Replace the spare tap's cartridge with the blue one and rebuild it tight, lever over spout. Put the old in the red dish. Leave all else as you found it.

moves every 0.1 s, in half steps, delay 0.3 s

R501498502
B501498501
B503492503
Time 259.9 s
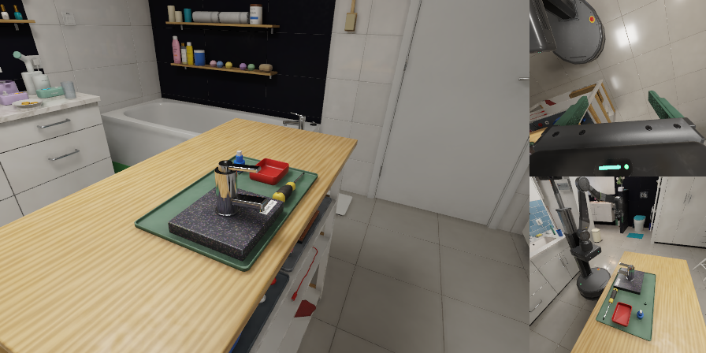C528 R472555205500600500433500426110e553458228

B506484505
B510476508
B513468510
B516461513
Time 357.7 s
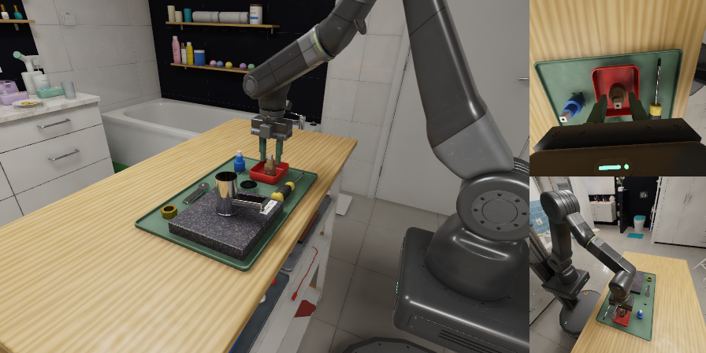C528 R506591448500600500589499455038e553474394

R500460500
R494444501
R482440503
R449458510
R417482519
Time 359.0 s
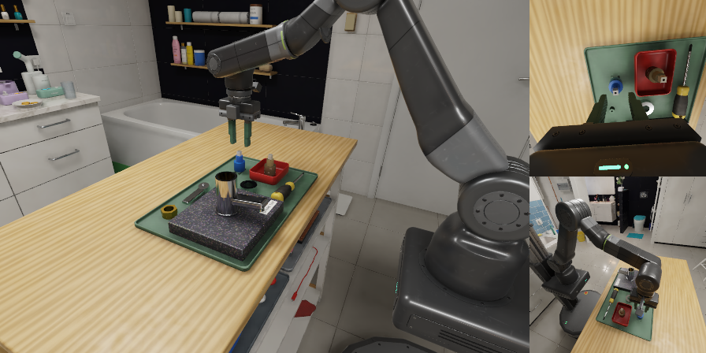C528 R483581454501600499589499455038e543482396

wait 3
R501510498
R502522501
R502538501
R502544501
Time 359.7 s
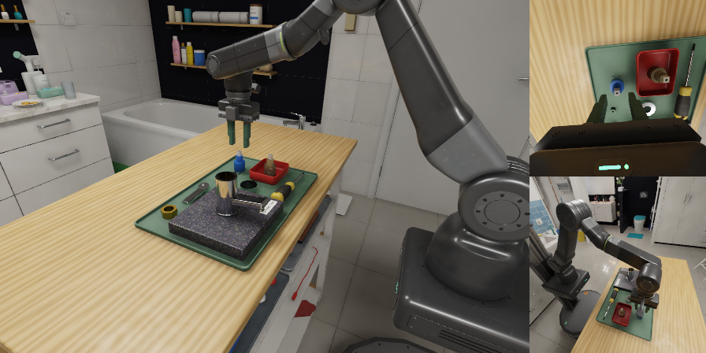C528 R483581454500600500589500455038e542482396

R501538498
R501522498
hold
R503502499
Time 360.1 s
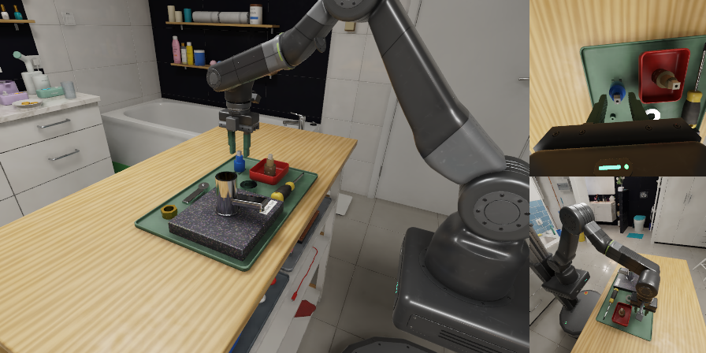C528 R483589455500600500589499455038e540484398

R500500500502500501462
hold
R501498498
hold
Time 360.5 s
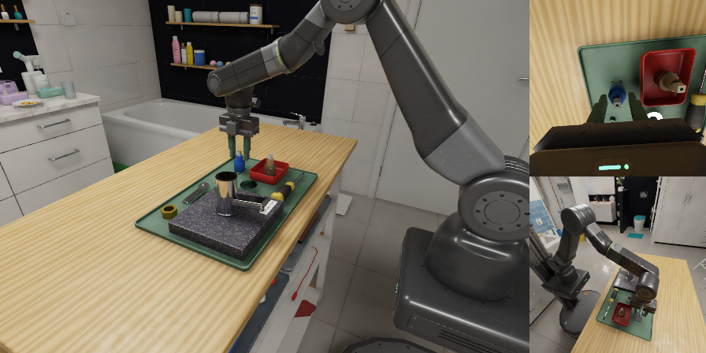C528 R483591455500600500589500455038e540485398

hold
hold
hold
hold
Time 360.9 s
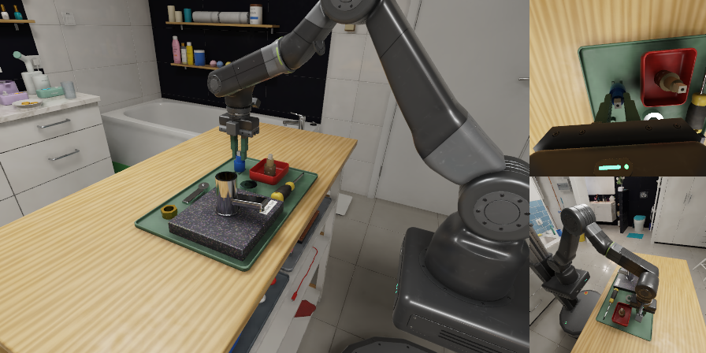C528 R483592455500600500589500455020e540485398

R501480498
R501460498
R501428498
R502402494
R501388479
R501392461
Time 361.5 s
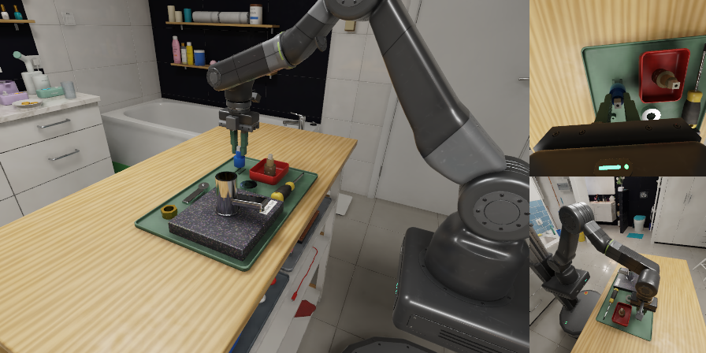C528 R483586455500600500589500455020e541484398

R499412431
R499438405
R498466387
R497484382
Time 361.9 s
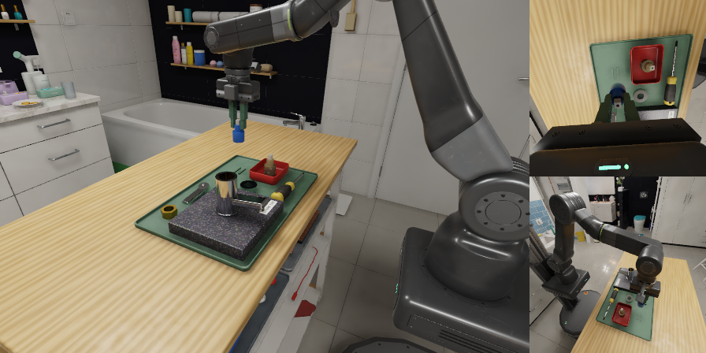C528 R483563449500600501589501455020e548476391

R496496379
R498498380
R498498380
R498498383
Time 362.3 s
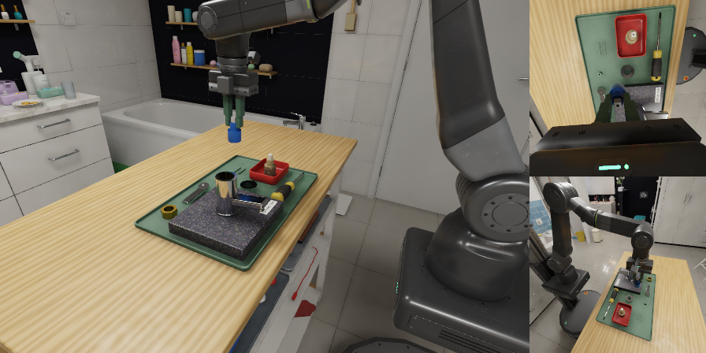C528 R482557425500600501589500455020e555468378

R499500397
R499504419
R501512451
R501516477
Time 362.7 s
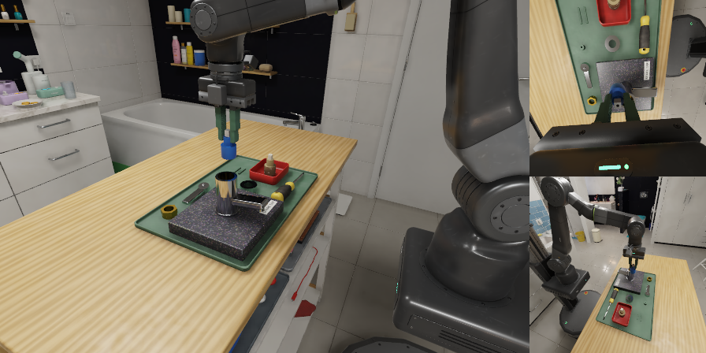C528 R481557399500600501589500455020e560464367

R502512494
hold
hold
hold
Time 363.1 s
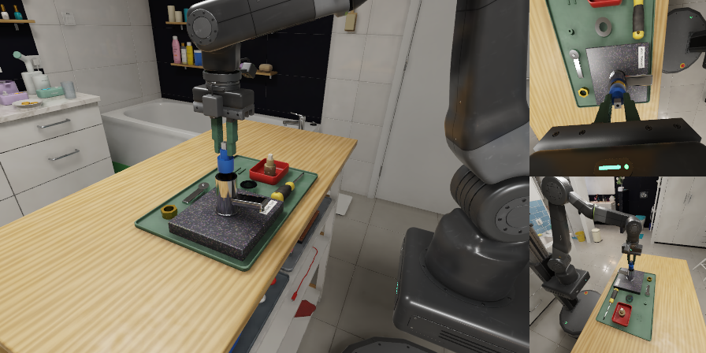C528 R481560390500600500589500455020e561463363

R503508499
R503518502
R502528501
R503532499
R503538499
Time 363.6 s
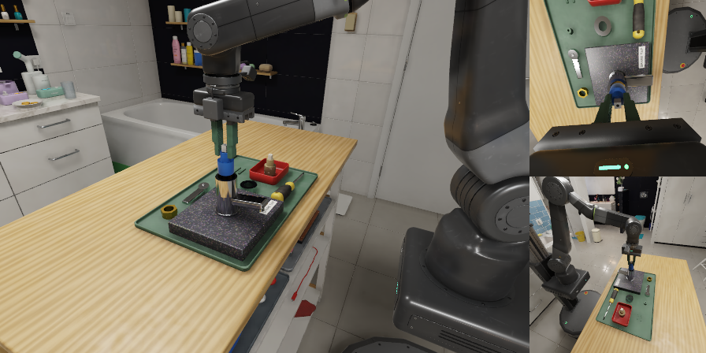C528 R481561390500600500589500455020e560463363

R503544499
R502542501
R502532501
R503520499
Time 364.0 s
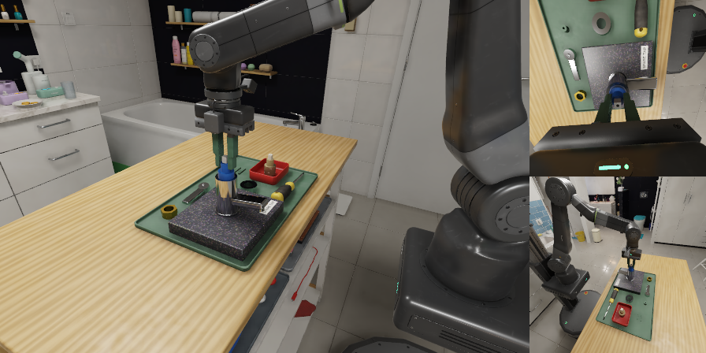C528 R481568390500600500589500455020e558464363

hold
hold
R503506499
R503502499498498499518
R503500499
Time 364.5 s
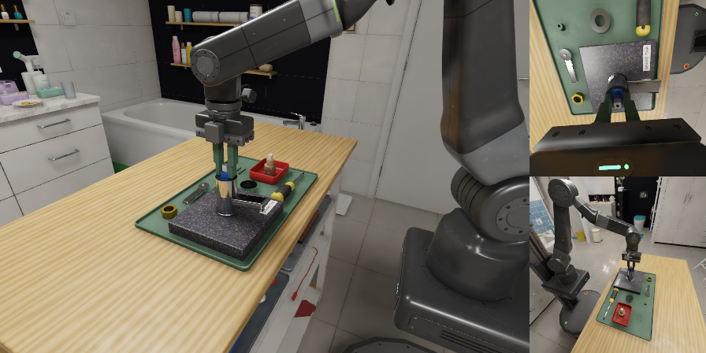C528 R481572390500600500589500455020e555466363

R503500499500500500500
hold
R503496499
R502480501
